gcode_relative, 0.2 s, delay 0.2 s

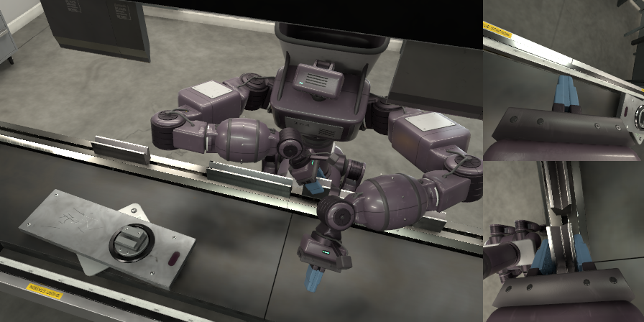R 496 57 93, 0 57 -82, 100 1 0, 36. L 854 92 153, 69 -11 -72, 11 -96 26, 0. Camera 1320 69 1006, -67 -20 -72, -29 96 0

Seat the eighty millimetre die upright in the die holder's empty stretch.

T1 G91 G1 X3.5 Y-0.3 Z-0.9 A0.0 B0.1 C-0.4 S0.0
T2 G91 G1 X0.0 Y0.0 Z0.0 A0.0 B0.0 C0.0 S1.3
